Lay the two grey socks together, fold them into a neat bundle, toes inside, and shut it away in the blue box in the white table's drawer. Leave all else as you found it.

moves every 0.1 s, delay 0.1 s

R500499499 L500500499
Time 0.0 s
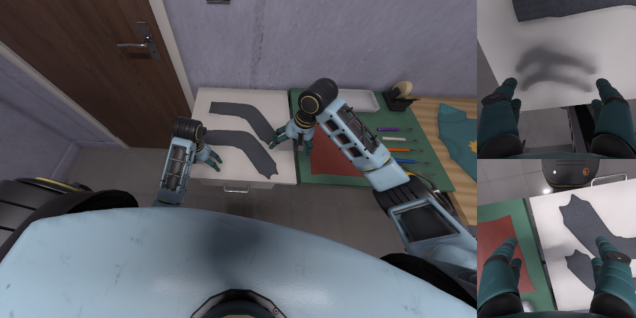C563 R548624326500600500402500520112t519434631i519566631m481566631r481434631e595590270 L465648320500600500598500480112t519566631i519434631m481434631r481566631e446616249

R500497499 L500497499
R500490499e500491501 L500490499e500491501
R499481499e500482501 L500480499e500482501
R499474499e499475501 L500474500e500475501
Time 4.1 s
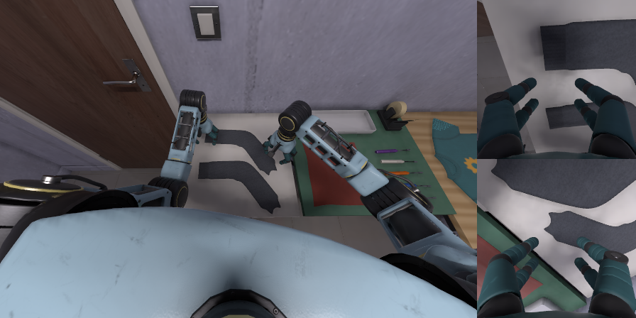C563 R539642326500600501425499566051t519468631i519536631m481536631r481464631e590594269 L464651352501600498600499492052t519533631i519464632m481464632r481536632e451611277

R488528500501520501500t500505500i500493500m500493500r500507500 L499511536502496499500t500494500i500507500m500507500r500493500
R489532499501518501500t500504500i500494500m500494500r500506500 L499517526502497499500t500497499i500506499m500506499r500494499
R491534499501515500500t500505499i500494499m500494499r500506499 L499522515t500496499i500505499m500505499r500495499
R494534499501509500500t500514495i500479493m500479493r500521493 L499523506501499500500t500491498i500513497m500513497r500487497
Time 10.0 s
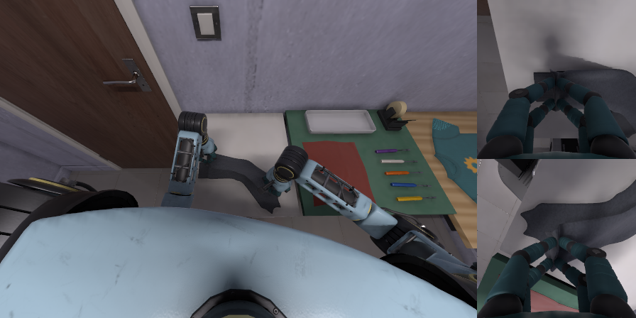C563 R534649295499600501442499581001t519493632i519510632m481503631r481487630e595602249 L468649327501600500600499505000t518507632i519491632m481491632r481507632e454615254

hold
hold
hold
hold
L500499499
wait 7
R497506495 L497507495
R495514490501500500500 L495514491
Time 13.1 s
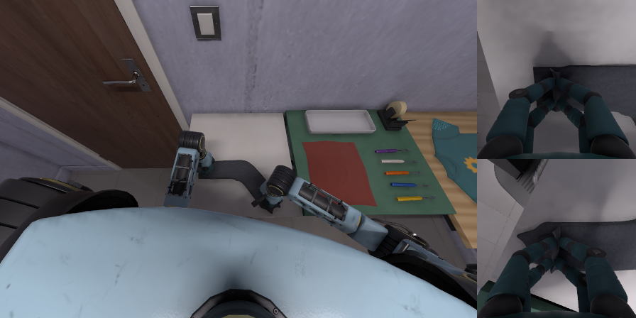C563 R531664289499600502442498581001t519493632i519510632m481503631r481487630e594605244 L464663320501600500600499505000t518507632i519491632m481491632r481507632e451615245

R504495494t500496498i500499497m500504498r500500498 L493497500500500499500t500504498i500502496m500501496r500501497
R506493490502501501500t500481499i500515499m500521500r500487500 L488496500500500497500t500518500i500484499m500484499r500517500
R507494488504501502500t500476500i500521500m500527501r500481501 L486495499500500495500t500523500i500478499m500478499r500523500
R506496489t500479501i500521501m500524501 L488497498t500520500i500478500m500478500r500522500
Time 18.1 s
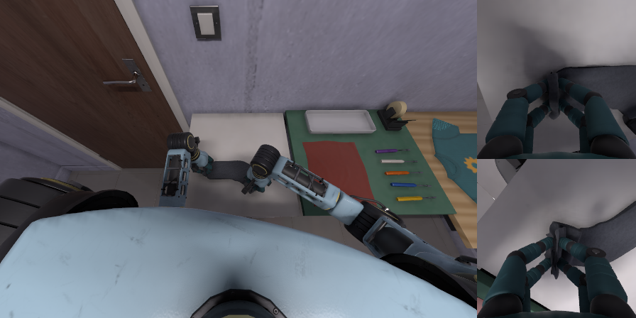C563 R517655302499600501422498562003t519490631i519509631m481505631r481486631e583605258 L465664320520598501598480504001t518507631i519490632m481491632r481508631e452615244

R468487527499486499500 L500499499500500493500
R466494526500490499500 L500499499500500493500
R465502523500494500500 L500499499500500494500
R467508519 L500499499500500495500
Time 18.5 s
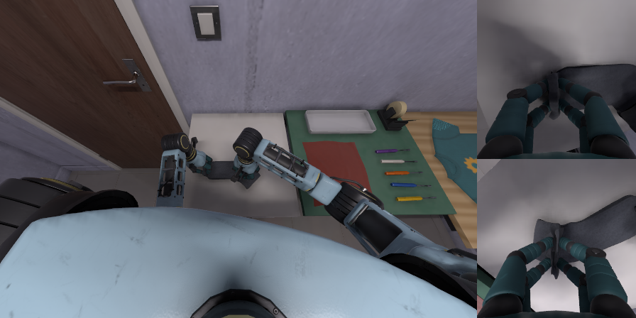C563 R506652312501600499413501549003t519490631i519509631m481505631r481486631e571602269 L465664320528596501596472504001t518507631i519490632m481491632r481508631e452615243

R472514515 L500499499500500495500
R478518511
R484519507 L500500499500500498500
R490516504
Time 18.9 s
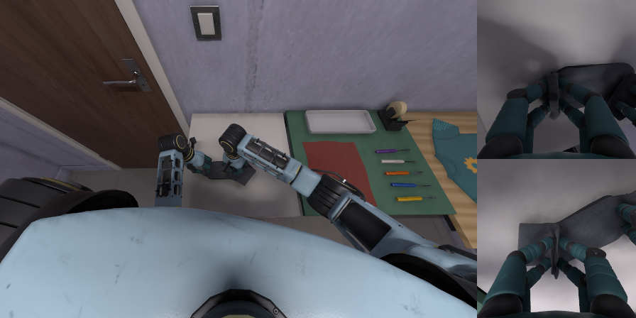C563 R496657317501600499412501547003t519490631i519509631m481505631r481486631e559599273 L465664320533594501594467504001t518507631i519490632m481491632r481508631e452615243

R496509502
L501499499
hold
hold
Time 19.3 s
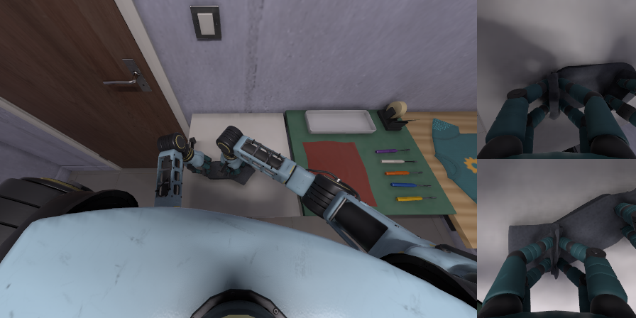C563 R495660319500600499412501548003t519490631i519509631m481505631r481486631e556599274 L465664320533594501594467504001t518507631i519490632m481491632r481508631e452615243

hold
R500500499
hold
L501500499
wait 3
R499500500t499510496 L501499499
R498500500t499505498i500491495m500493496r500510496
R496500501t499495500i500503499m500506499r500500499 L501497499
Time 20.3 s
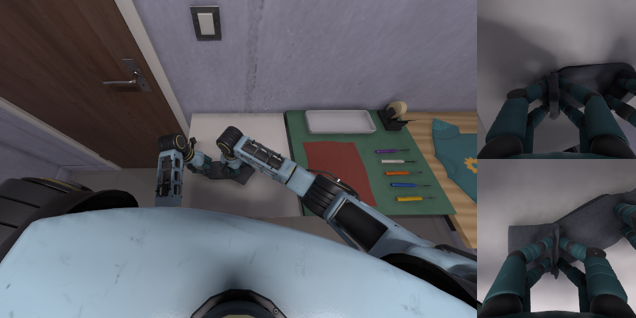C563 R494660319500600500412500548003t519490631i519509631m481505631r481486631e556599273 L465664320533594501594467504001t518507631i519490632m481491632r481508631e452615243

R496497502t500489500i500511500m500515500r500494500 L501496499
R498483501t500489500i500512500m500515500r500492500 L503492499501504502500
R503468499501501501500t500492500i500510500m500513500 L506489499502507504500
R518461496504505503500t500497500i500505500m500505500 L510484499502512507500
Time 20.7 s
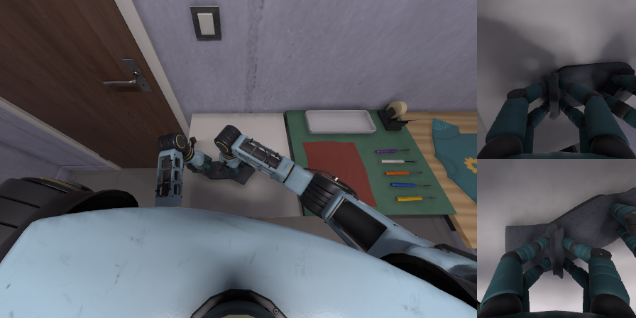C563 R493658319500600500412500548019t519481631i519517631m481516631r481482631e554598274 L465663320533594501594467503001t518507631i519490632m481491632r481508631e452615243

R533465493507510505500r500499500 L515481499502514509500
R547478491509514507500t500501500 L520479500503517511500
R553489491510516508500 L525479500503518511500
R555497491510517508500 L531481500503518511500
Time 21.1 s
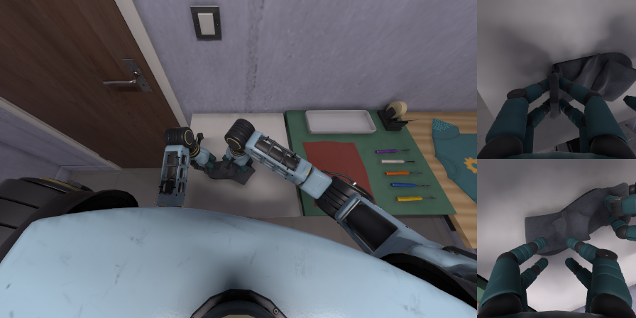C563 R502646318495600507417492555027t519478631i519521631m481522631r481479631e567601271 L469657320523597499596477487001t519507631i519490632m481491632r481508631e451616245

R555499491511518508500 L536483500503518511500
R555499491511518508500 L541486499503518511500
R555499491511519509500e553494454 L545488497503517510500
R555499491511518509500 L546492492502513507500
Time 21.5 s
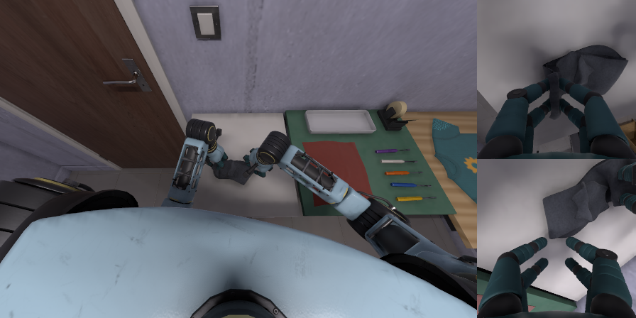C563 R520645316487597522432475569026t519479631i519521631m481522631r481479631e587604257 L481651320508600499593492465001t519507631i519490632m481491632r481508631e452616251

R555499491511518509500 L546496487501509505500e516497508
R554499491511518509500 L543501482501505503500e512498504
R552499491511518508500 L540505480e506499504
R547499492511516507500 L534511481e504499501
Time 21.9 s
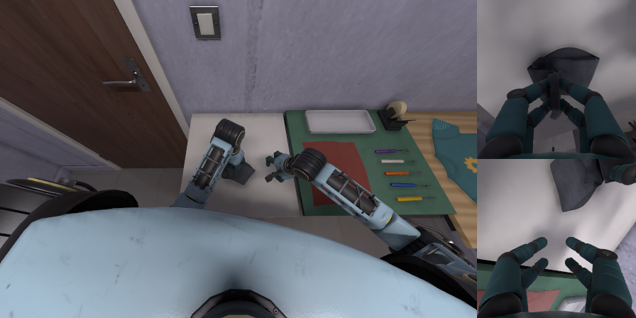C563 R539645313483591538453459578026t519479631i519521631m481521631r481479631e604599240 L497649317500600500588500453001t519507631i519490632m481491632r481508631e457615255

R541499493510514506500 L527516484e500499502
R534499494508512506500 L518519489e496500503
R528500495506510505500 L511519493e495501503
R517500497504506503500 L505513496
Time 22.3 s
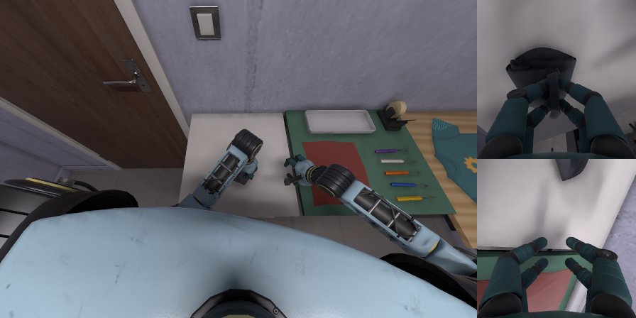C563 R555645312483584551471446579026t519479631i519521631m481521631r481479631e614589227 L507654312499600501588501452001t519507631i519490632m481491632r481508631e457615256

hold
R501499499 L499502499
L498500499500501499500
hold
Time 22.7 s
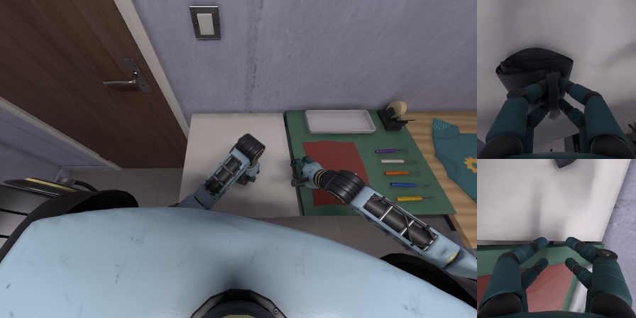C563 R559645311484582555477442579026t519479631i519521631m481521631r481479631e616586223 L509657311500600501588501453001t519507631i519490632m481491632r481508631e457615256

hold
hold
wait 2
R497500499502499501500t500499500m500501500r500499500 L501500499t500489495i500519491m500518491r500484492
R494500499503497501500 L504500497t500495497i500511494m500510494r500492495
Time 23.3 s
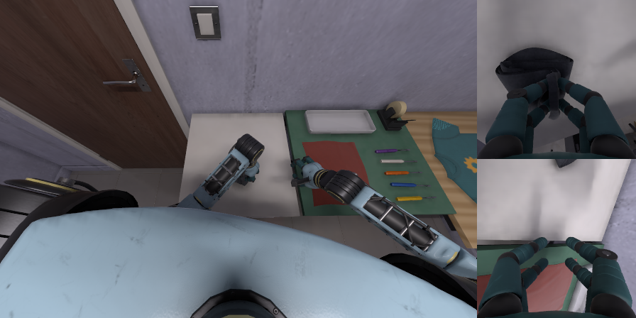C563 R559645311484582555477442578026t519479631i519521631m481521631r481479631e616586223 L509657311500600500588500452001t519507631i519490632m481491632r481508631e456615256

R492500499504496502500 L510500494t500506499i500498498m500497498r500504499
R492500498505495502500 L514499491t499513500i500490499m500489499r500512500e505499503
R491500498505494503500 L518499489t499514501i500488500m500487500r500514501e503499508
R490499498506493503500 L519496488r500511501e500499513
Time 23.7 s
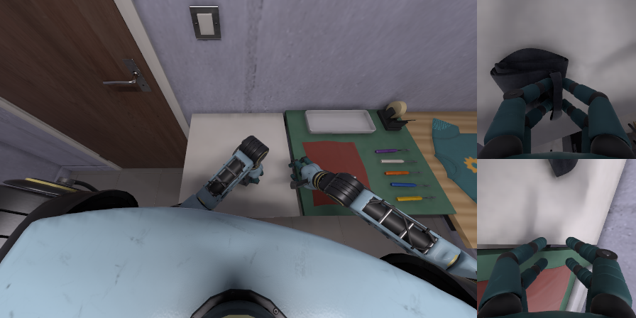C563 R557645311479578558475438574027t519478631i519521631m481522631r481478631e617585222 L513657309500600501588500452014t519515631i519485631m481486631r481514631e458615256

R489499499506493503500 L515481491t500503500i500496500m500495500r500505500e501498515
R488500499507493503500 L506465498500501500500r500501500e503497516
R488500498507493503500 L490461515499507500500
R488500498507493504500 L475467532499515500500
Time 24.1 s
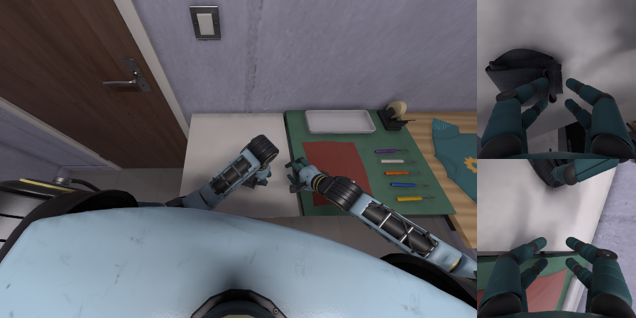C563 R553645311471573562471432567027t519478631i519521631m481522631r481478631e617584221 L517650307500600501587501451026t518521631i519479631m481479631r481521631e458614261

R489500498506493503500 L463480546499521500500
R489500498506492503500 L457489553500524500500
R489500498506493503500 L455495556500524500500
R490500498506493503500 L454496556500524500500
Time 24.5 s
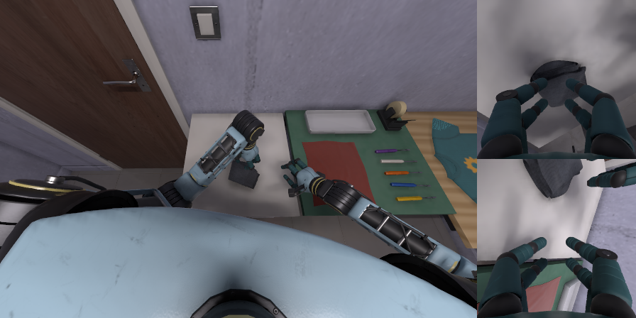C563 R550645310463567564468426559027t519478631i519521631m481522631r481478631e617584220 L505643322500600500572500431026t518521631i519479631m481479631r481521631e453613271

R490500498506494503500 L454496556500524500500
R491500498506494503500 L454496556500525500500
R491500499505495503500 L455496555500524500500
R492500499504495502500 L456496553501523500500
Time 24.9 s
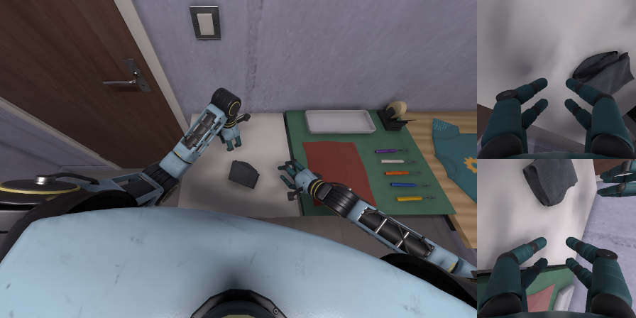C563 R546645310455561566467420551027t519478631i519521631m481522631r481478631e617584219 L489642342500600499548499413026t518521631i519479631m481479631r481521631e444608284

R493500499504496502500 L460497548501521500500
R494500498504496502500 L464497543501519500500
R494499498504496502500 L470497536501516500500
R495499499 L476497529501513500500
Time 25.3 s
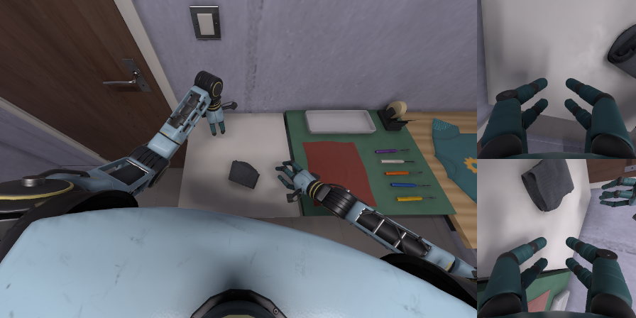C563 R544645310450556566467417545027t519478631i519521631m481522631r481478631e617584219 L476641359500600499525499403026t518521631i519479631m481479631r481521631e437601294

R497499499502498501500 L485498517501508500500
L492499508501504500500
hold
hold
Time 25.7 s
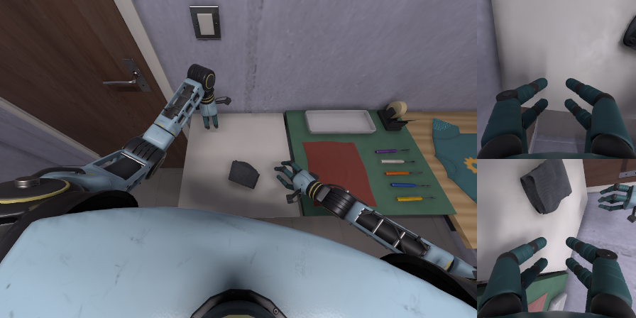C563 R543645310448554566467416543027t519478631i519521631m481522631r481478631e617584219 L471641365500600499515499401026t518521631i519479631m481479631r481521631e435597299

R499500499
hold
B496503493
B488508482
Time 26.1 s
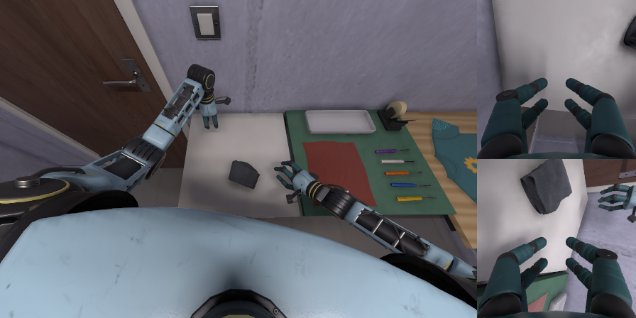C563 R543645310448554566467416543027t519478631i519521631m481522631r481478631e617585220 L471641366500600500515500401026t518521631i519479631m481479631r481521631e435597299

B479513469
B471519457
R498498496500500499500 B464524445
B458529436
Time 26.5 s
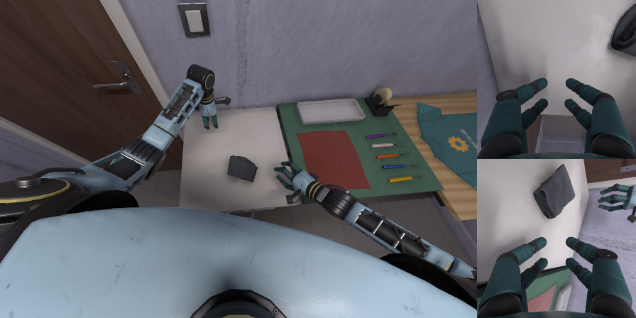C563 R542645309448554566467416543027t519478631i519521631m481522631r481478631e618584223 L470641365500600500515500401026t518521631i519479631m481479631r481521631e434597298

B454532429
B451535424
B450536422
B450536422
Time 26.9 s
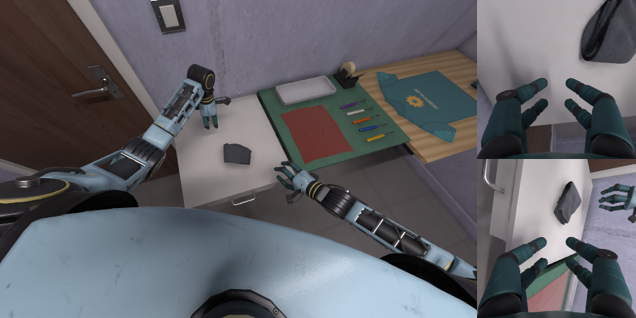C563 R543645309448555566466416543027t519478631i519521631m481522631r481478631e619584225 L470641365500600500515500401026t518521631i519479631m481479631r481521631e435597299

B451534424
B454532428
B458529435
B464525444
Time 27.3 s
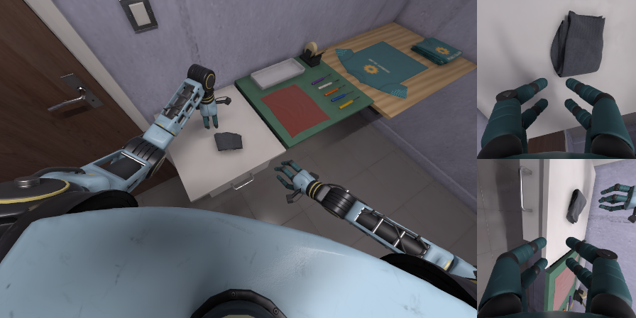C563 R543645310448555566466416543027t519478631i519521631m481522631r481478631e619584225 L471641366500600500515500401026t518521631i519479631m481479631r481521631e435597300

B470520455
B478514467
B487508481
B495503493
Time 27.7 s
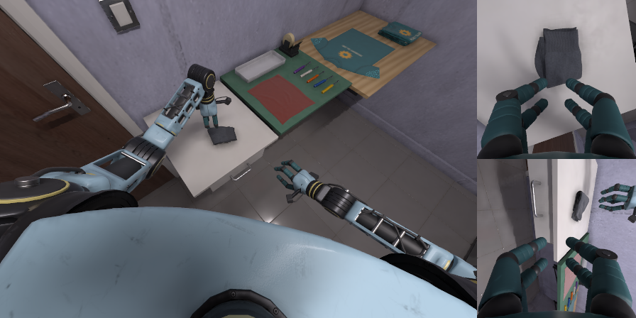C563 R543645310449555566466416543027t519478631i519521631m481522631r481478631e618585222 L471641366500600500515500401026t518521631i519479631m481479631r481521631e436597300

hold
hold
hold
hold
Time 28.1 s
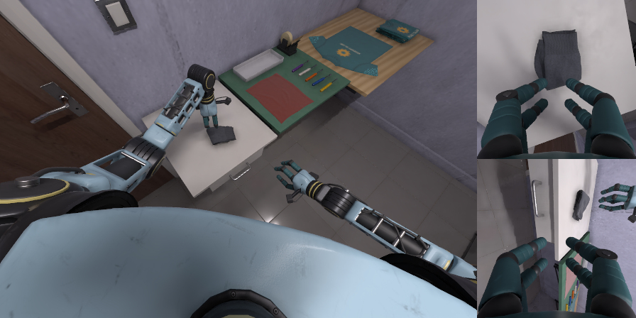C563 R543645310448555566466416543027t519478631i519521631m481522631r481478631e617584219 L471641366500600500515500401026t518521631i519479631m481479631r481521631e435597298

hold
hold
hold
R490512500 L503502500500499500500t500502500i500497500m500498500r500502500
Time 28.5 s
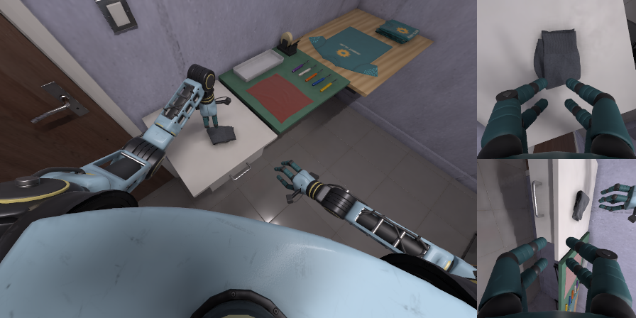C563 R543645310448555566466416543027t519478631i519521631m481522631r481478631e617584220 L471641366500600500515500401026t518521631i519479631m481479631r481521631e435597299

R480524500501500501500 L505504500500497500500t500514500i500486500m500486500r500514500
R470536501 L507506500500496500500t500526500i500474500m500474500r500526500
R465542502502500501500 L508506501500495500500t500535500i500465500m500465500r500535500
R462547502502499501500 L510507502501495500500t500532500i500466500m500466500r500534500
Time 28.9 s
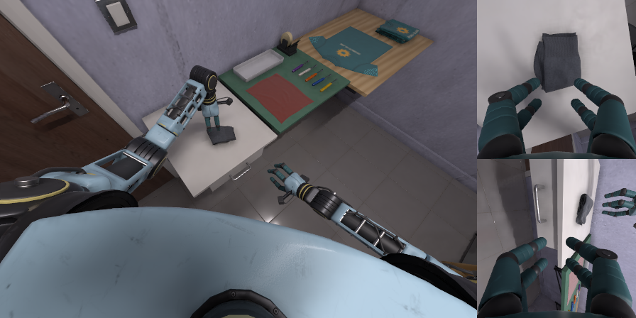C563 R536654310448553566467415542027t519478631i519521631m481522631r481478631e612592220 L473643366500600499519500402060t518539632i519463632m481463632r481537632e437597299

R461549502 L511508502501495500500t500521499
R461548502501499501500 L511509501500494500500
R461547505501500501500 L510511501500494500500
R463544510 L507521501
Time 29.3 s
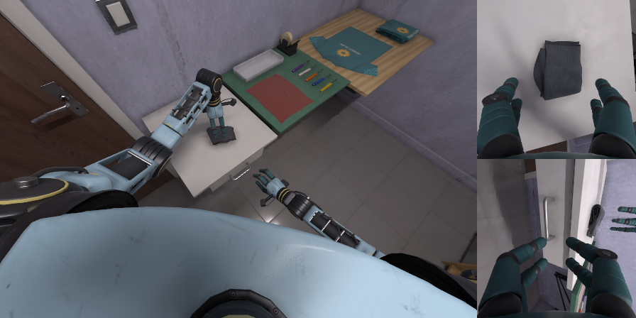C563 R523671312446551567468414540027t519478631i519521631m481522631r481478631e597605222 L477646367500600500525500403112t518566631i519435631m481435632r481565632e440597299

R465539516 L504534500
R470531520500500500500 L501540499
R475524523 L499538499
R481518521 L499530499
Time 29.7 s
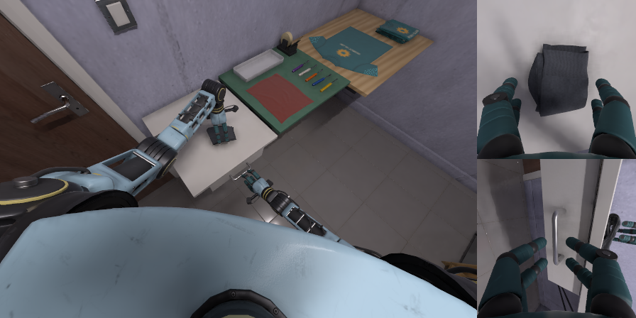C563 R511684317446550568469413539027t519478631i519521631m481522631r481478631e580613228 L478657367499600499528499404112t518566631i519434631m481434631r481566632e444597299

R485513517 L500521499
R491507510 L500511498
L500504498
hold
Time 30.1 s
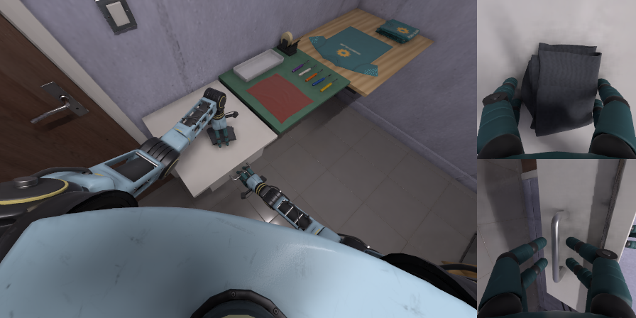C563 R506689323446550568469413539027t519478631i519521631m481522631r481478631e572615236 L478665367500600499528500404112t518566631i519434631m481434631r481566632e446598299

R501500499
hold
Rt500504500i500496500m500496500r500504500 Lt500494500i500506500m500506500r500494500
Lt500488500i500512500m500512500r500488500
Rt500504500i500495500m500496500r500504500 Lt500488500
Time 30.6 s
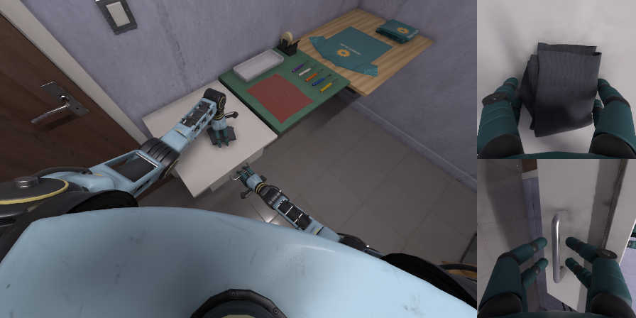C563 R506689323446550567469413539024t519480631i519520631m481521631r481479631e572615237 L478665367500600500528500404109t518563631i519437632m481437632r481563632e446598299

Rt500504500i500496500m500496500r500504500 Lt500489499i500510499m500510499r500490499
Rt500504500i500496500m500496500r500504500 Lt500489499i500510499m500510499r500490499
Rt500504500i500496500m500496500r500504500 Lt500488500i500511500m500510500r500490500
Rt500504500i500496500m500496500r500504500 Lt500487500i500512500m500511500r500489500
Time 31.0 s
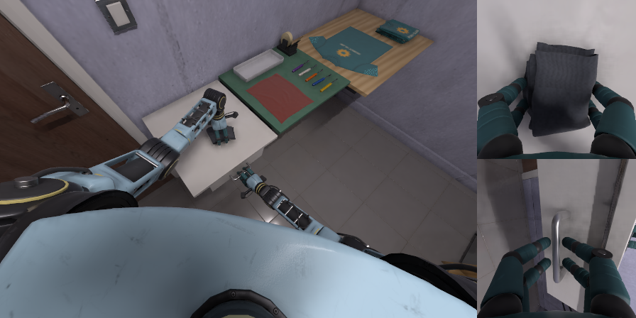C563 R506689323446550567469413539014t519485631i519515631m481516631r481484631e572615237 L478665367500600500528500404081t518547631i519450631m481450631r481550631e446598299

Rt500504500i500496500m500496500r500504500 Lt500487500i500512500m500512500r500488500
Rt500504500i500496500m500496500r500504500 Lt500488500i500512500m500511500r500489500
Rt500504500i500496500m500496500r500504500 Lt500488500i500512500m500511500r500489500
Rt500504500i500501500m500496500r500504500 Lt500489500i500512500m500512500r500488500
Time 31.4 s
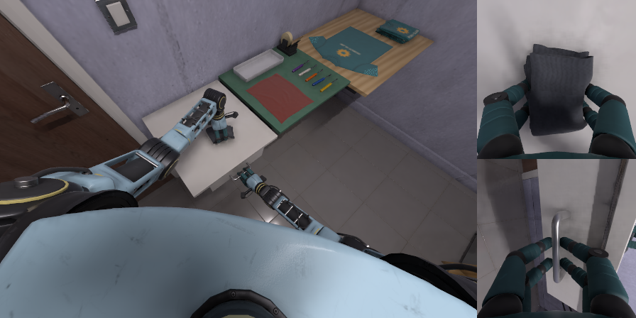C563 R506689323446550567469414539005t519489631i519511631m481512631r481488631e572615237 L478665367500600500528500404053t518532631i519463631m481462631r481538631e446598299

Rt500499500i500501500m500496500r500504500 Lt500495500i500512500m500512500r500488500
Rm500501500r500504500 Lt500496500i500505500m500511500r500490500
Rt500503499i500496499m500497499r500503499 Li500506500m500506500r500494500
Rt500508497i500489495m500490495r500510495 Lt500499500i500502499m500502499r500498499
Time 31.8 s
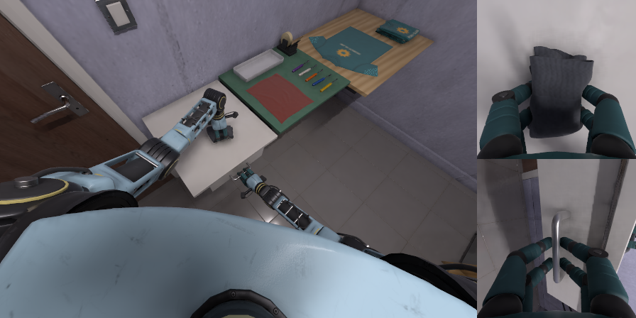C563 R506689323446550567469414539006t519489631i519511631m481510631r481491631e572615237 L478665367500600500528500404035t518525631i519473631m481473632r481526632e446598298

Rt500513495i500482492m500483492r500516491 Lt500494499i500510498m500509498r500491498
Rt500512494i500482491m500481490r500518490 Lt500489497i500517495m500517495r500483495
Ri500485493m500485492 L500499499t500486496i500521493m500521493r500479493
R501498498i500488493m500487493r500515492 Lt500490497i500515495m500516495r500485495
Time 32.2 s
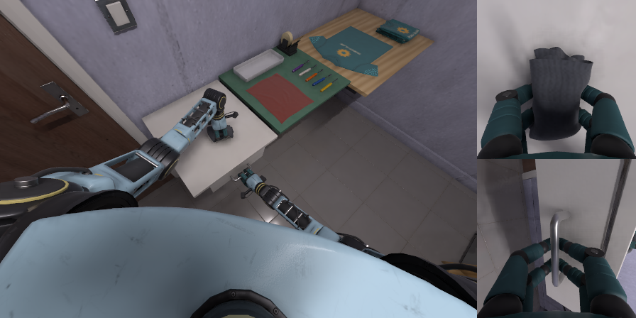C563 R506689323446550567469414539000t519494630i519504628m481504628r481494629e572615237 L478665367500600500528500404018t518518630i519484629m481481630r481517629e446598298

Rt500509496m500488494 Lt500496500i500506499m500508499r500493499
R502498497 Lt500499501i500501501m500504500r500497500
R506497492r500514493 Li500499501m500502500r500499500
R511497485 Lt500499500i500500501m500502500r500499500
